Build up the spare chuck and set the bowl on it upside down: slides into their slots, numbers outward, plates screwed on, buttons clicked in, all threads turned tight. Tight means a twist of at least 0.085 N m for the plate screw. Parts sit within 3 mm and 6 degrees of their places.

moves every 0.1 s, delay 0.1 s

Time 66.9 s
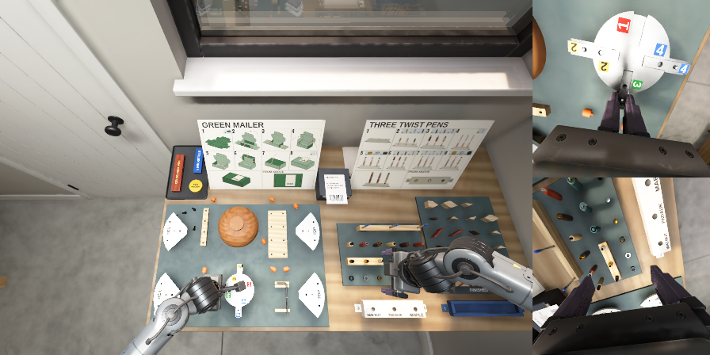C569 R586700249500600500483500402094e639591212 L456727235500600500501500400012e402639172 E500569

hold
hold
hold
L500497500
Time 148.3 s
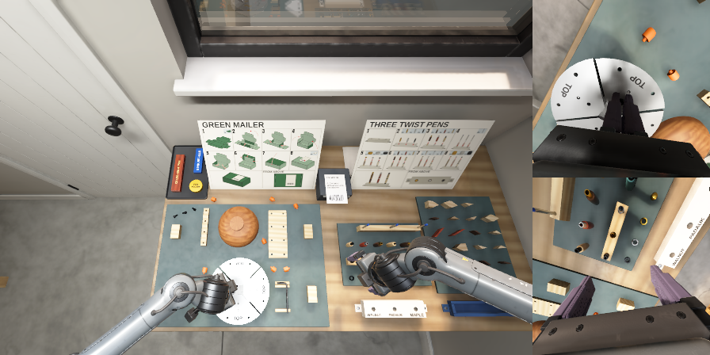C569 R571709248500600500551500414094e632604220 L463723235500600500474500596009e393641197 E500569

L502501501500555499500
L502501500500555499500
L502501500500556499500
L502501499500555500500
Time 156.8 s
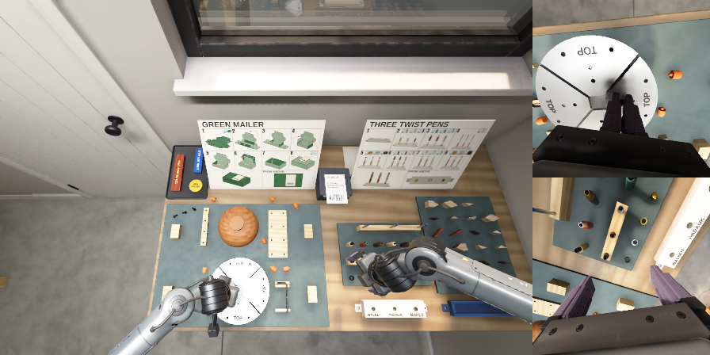C569 R571709248500600500551500414094e632604220 L463723235500600500411500545009e396641186 E500569

L502500503500555500500e489500536
L503500502501555499500
L503500502500555499500
L503500501500555499500
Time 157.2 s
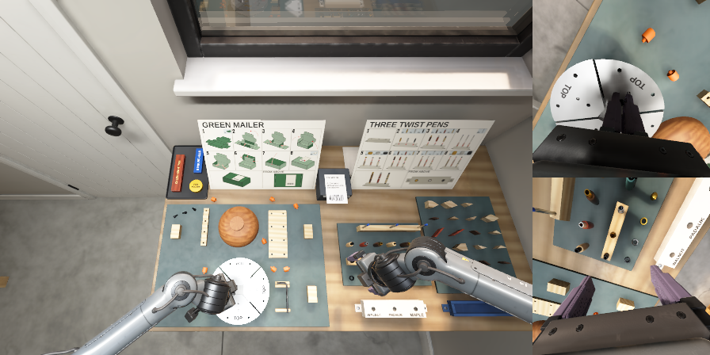C569 R571710249500600500551500414094e632604220 L463723235500600500474500596009e392640201 E500569

L503500501500555499500
L503500500500556499500
L503500499500556499500
L503500499499555499500
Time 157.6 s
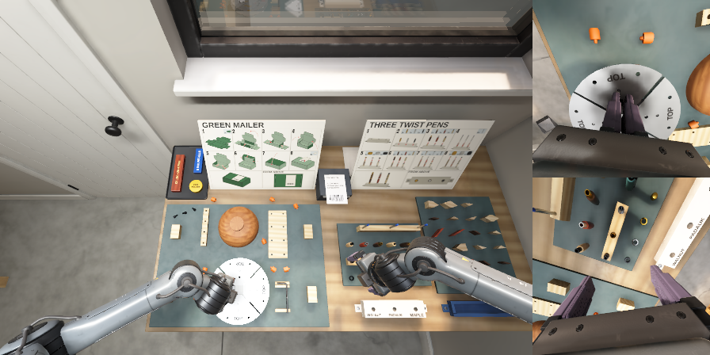C569 R571710249500600500551500414094e632604220 L463723236500600500554500584009e389637217 E500569

L502500499499555500500
L501500499500555500500
L501500499500555499500
L500500499500555500500
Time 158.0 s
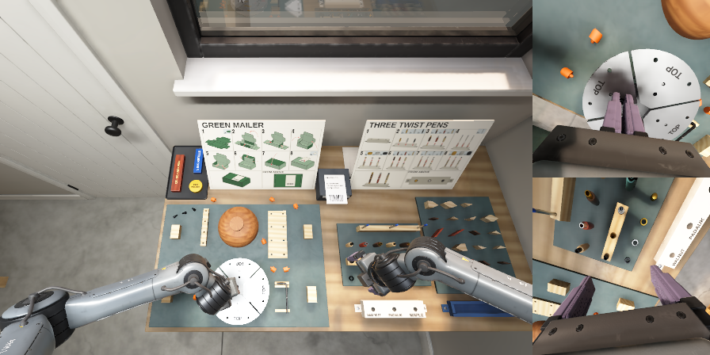C569 R571710249500600500551500414094e632605220 L464723235500600500599500517009e389633230 E500569

L500499500500555500500
L500499500500555500500
L500499501500555500500
L500499500500555500500
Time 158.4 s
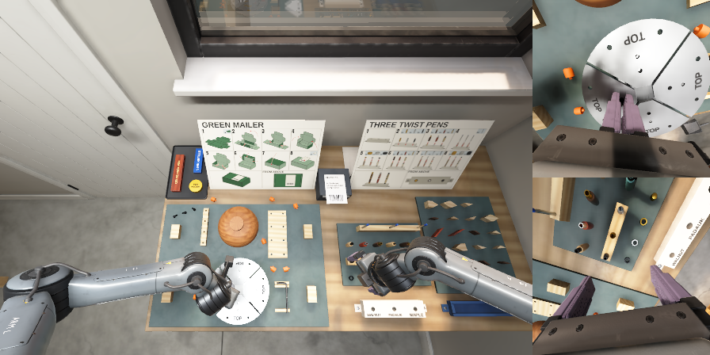C569 R571710249500600500551500414094e632604220 L464723235500600500579501438009e390629241 E500569

L500499500500555500500
L500500500499555500500
L500500500499556500500
L500500500500554500500
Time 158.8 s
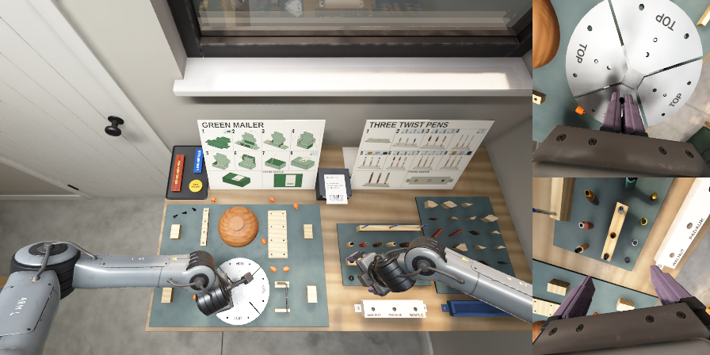C569 R571710249500600500551500414094e632605220 L464723235500600500507500400009e394624252 E500569

L500500500500551500500
L500500500500539500500
L500500500500519500500
hold
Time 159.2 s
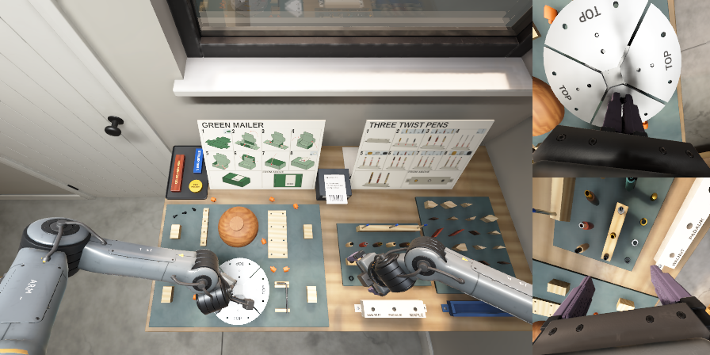C569 R571710249500600500551500414094e632605220 L464723235500600500445500416008e398620259 E500569

hold
L500500500500500500512
hold
hold
hold
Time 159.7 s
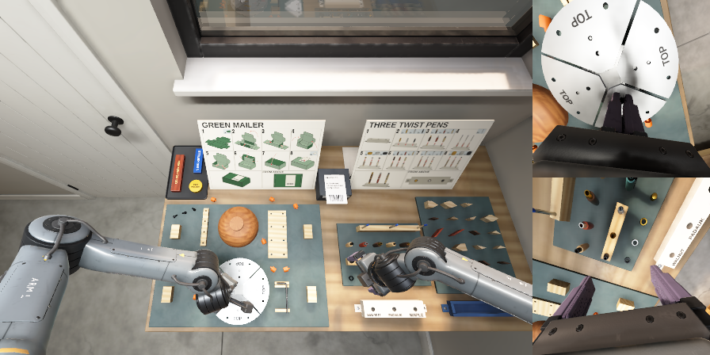C569 R571710249500600500551500414094e632604220 L464723235500600500444500417008e398620259 E500569

hold
hold
L500499500
L499493501500498500500
L497487503500494500500
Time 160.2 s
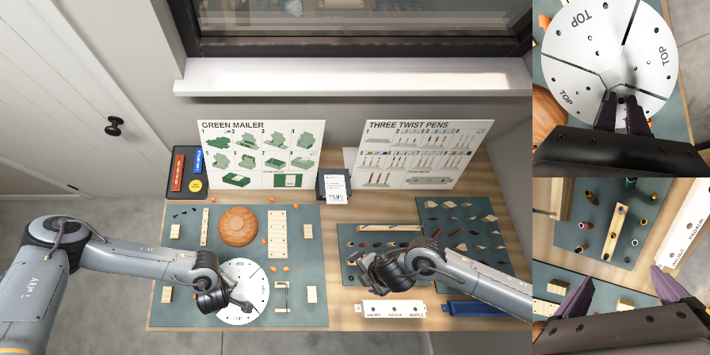C569 R571710248500600500551500414094e632604220 L464722235500600500444500417020e398619259 E500569

L492489509500483500500
L487493515501471499500
L482498518501462499500
L480502520500457499500
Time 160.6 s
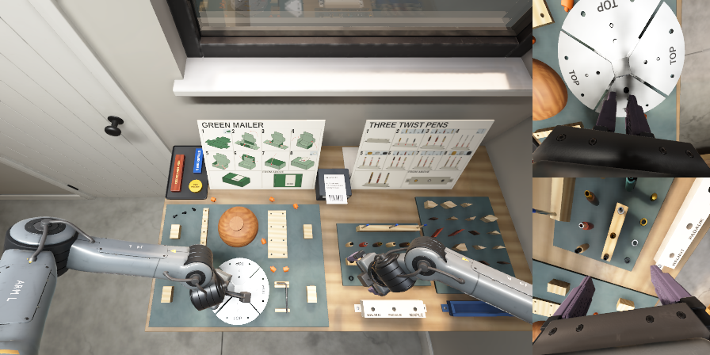C569 R571710249500600500551500414094e632604220 L459718240501600501474501403020e389617255 E500569

L480504521500455498500
L480503522501455498500
L479503521500455498500
L480503522500455498500
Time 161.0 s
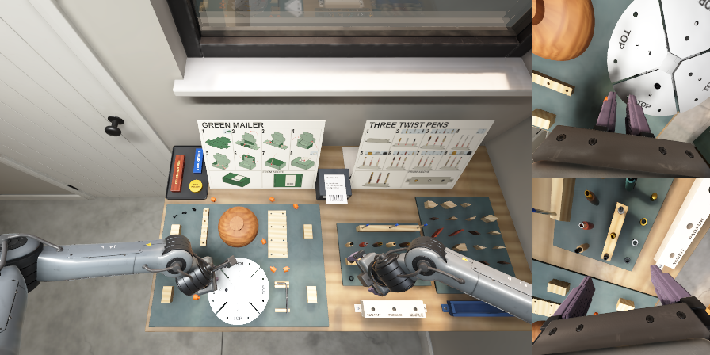C569 R571710248500600500551500414094e632604220 L450719249502600502541501409020e379614247 E500569

L480503522500455498500
L480503522499455497500
L479503522499455497500
L479503522499455498500
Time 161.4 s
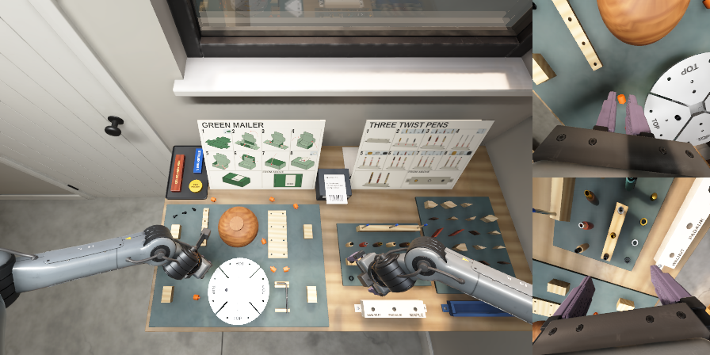C569 R571710248500600500551500414094e632604220 L441721259504600503590498456020e373613241 E500569

L480504521499455498500
L480503522499455497500
L480503521498455496500
L480503522498455497500
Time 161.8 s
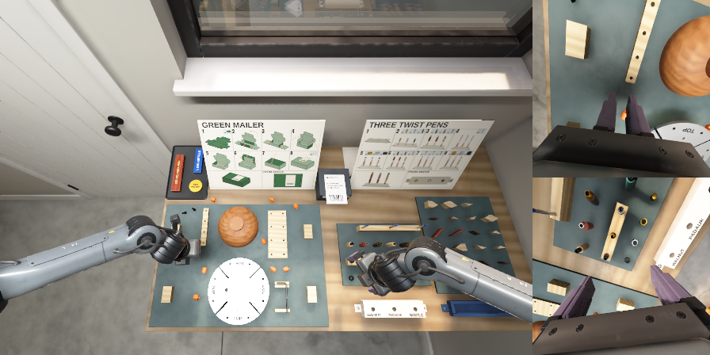C569 R571710248500600500551500414094e632604220 L432722269506600504597493523020e370612236 E500569

L480503522498455497500
L480503521498455497500e497499497
L479503521498455496500
L480503522498455496500
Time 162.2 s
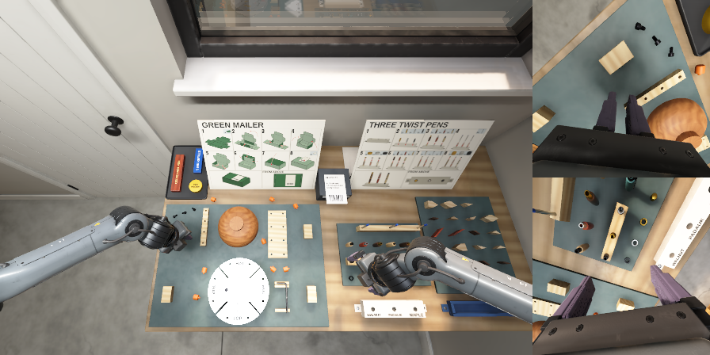C569 R571710248500600500551500414094e632605220 L423724278508600506560491580020e369612234 E500569

L480503522497455496500
L480503522497456496500
L479503522497455496500
L480503521497456496500
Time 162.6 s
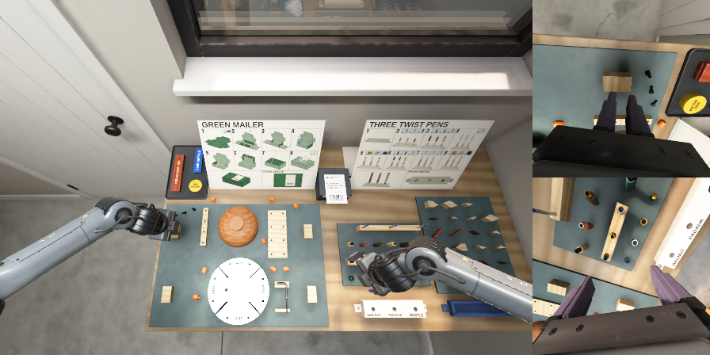C569 R571709249500600500551500414094e632604220 L414725288509599507495493600020e370614233 E500569

L482503520497459496500
L484504517497465496500
L489507511498477497500
L496509505499489499500
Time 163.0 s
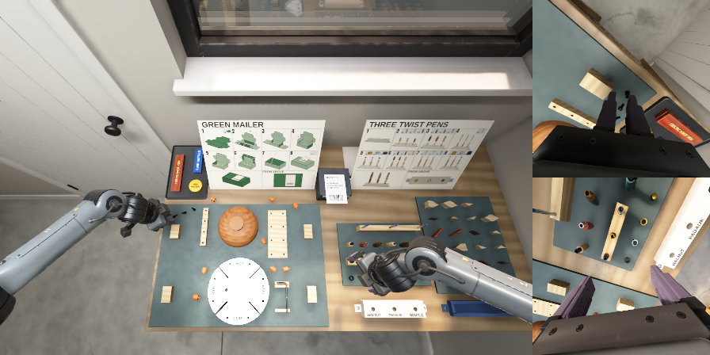C569 R571709249500600500551500414094e632604220 L406726296511599509441499581020e373617233 E500569

L499507501500496500500
hold
hold
hold
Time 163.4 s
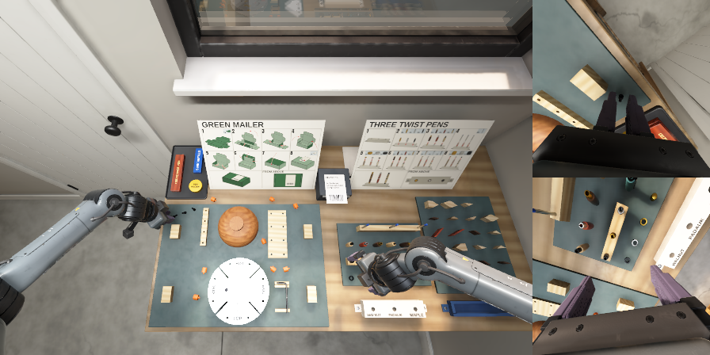C569 R571709248500600500551500414094e632604220 L406729296511599509436500577020e373618233 E500569

L500505500500499500500
L500510501500498500500
L500514500
L500515500
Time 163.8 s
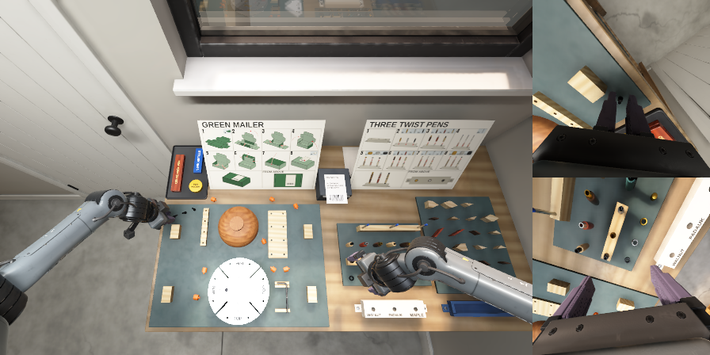C569 R571709248500600500551500414094e632604220 L406732297511599509435500576020e375620234 E500569

L500512500
L500508500500499500480
hold
hold
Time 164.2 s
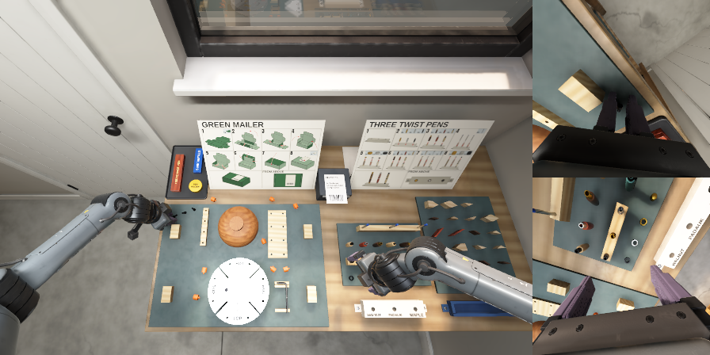C569 R571709249500600500551500414094e632604220 L406736297511599509434500575019e377621235 E500569

hold
hold
hold
L501501499
L501495499
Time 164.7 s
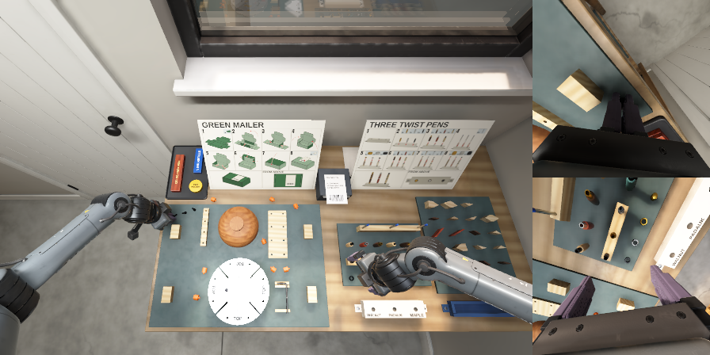C569 R571709249500600500551500414094e632604220 L405736297511599509434500575009e377621235 E500569

L502486498500502500500
L506476495503509499500
L514472490507517498500e478480487
L523479483512528498500
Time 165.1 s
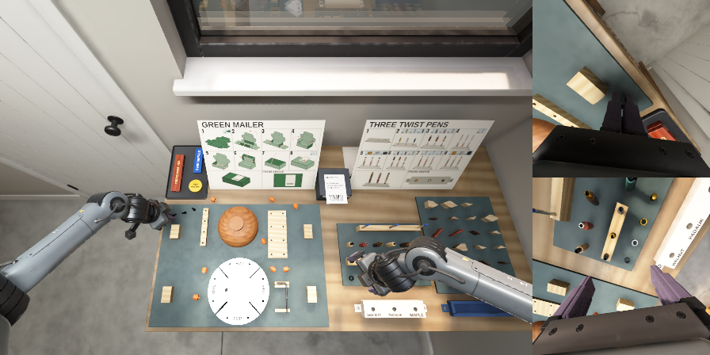C569 R571709249500600500551500414094e632604220 L408728295512599512442498581009e371616231 E500569

L531488478517537498500
L535493474520541499500
L536493475522541500500
L536493475524540502500
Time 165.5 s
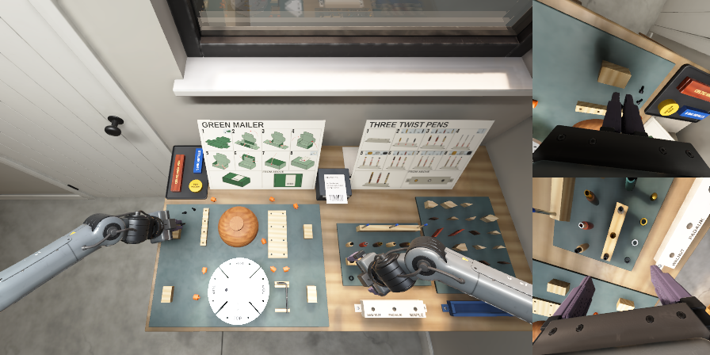C569 R571709248500600500551500414094e632604220 L421723286524593526493475596009e364610222 E500569

L535493475525539504500
L535493475527538506500
L535493475529537508500
L535493475530535509500
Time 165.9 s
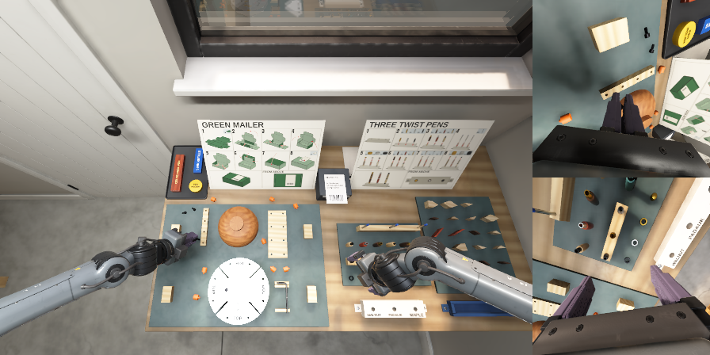C569 R571709249500600500551500414094e632604220 L437720275538582542547443568009e363611215 E500569

L535492475531533511500
L534492475533531513500
L534492475534530514500
L534492475535528515500e515521494
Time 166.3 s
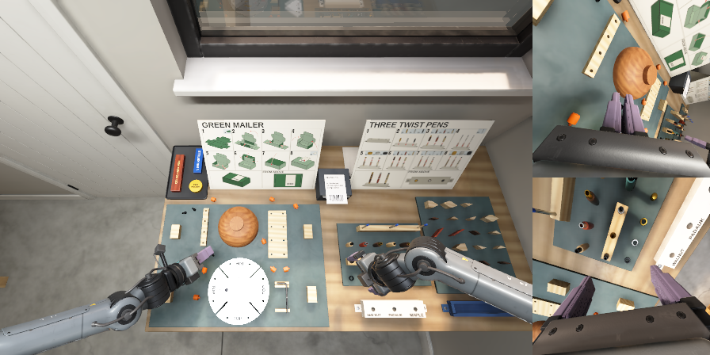C569 R571709248500600500551500414094e632604220 L452717263550567556578437506009e367618210 E500569

L534491475535526516500
L534491475536524518500
L532493475536521518500
L527496479530516515500
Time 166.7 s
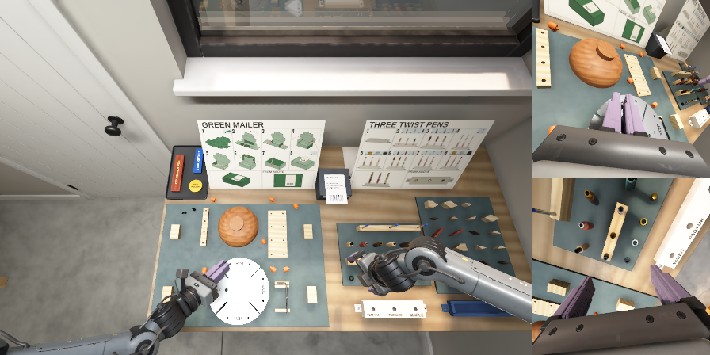C569 R571709248500600500551500414094e632604220 L467713252559548565581471449009e375628207 E500569

L520501485523511512500
L511510492513506507500
L504515497505502502500
L500510500
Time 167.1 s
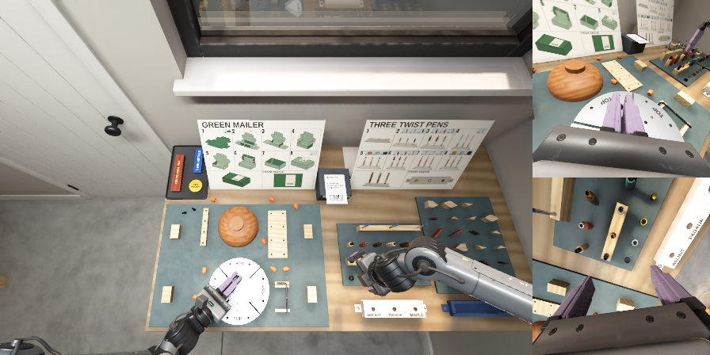C569 R571709248500600500551500414094e632604220 L475715246562537569575500433009e383634204 E500569

hold
hold
hold
L500501501
L500502501
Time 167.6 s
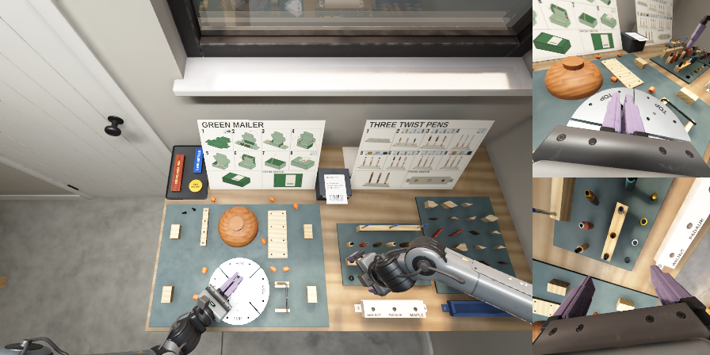C569 R571709249500600500551500414094e632604220 L474716246562537569575500434009e383635204 E500569

L500502500
L500503500500500501500
L500503500
L500502500
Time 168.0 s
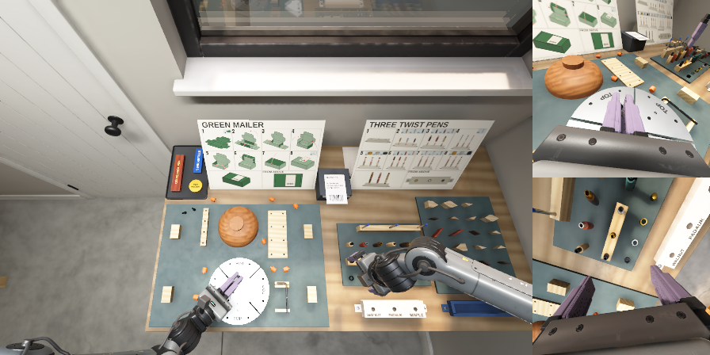C569 R571709248500600500551500414094e632604220 L474718247562537569575500434009e384635204 E500569

L500503500
L500504500
L500503500
L500502501
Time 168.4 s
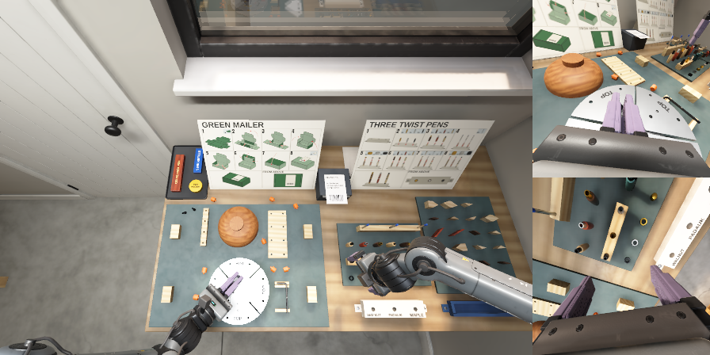C569 R571709248500600500551500414094e632604220 L474719246562537569574500433009e384635204 E500569

hold
hold
L500501500
hold
L500501500500500500511
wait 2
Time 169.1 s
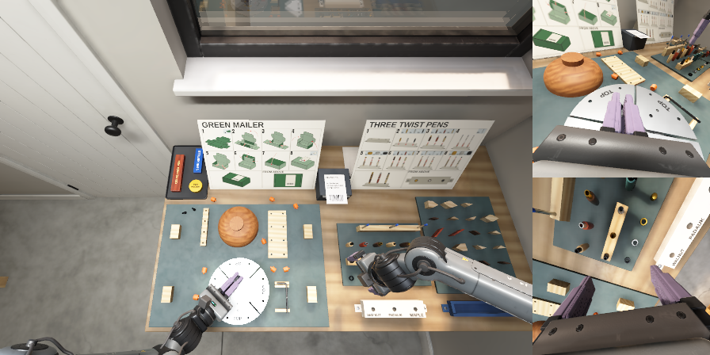C569 R571709248500600500551500414094e632604220 L474719246562537570575500434009e385636204 E500569

hold
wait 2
L500499500
L500492500
L500484500498499499500
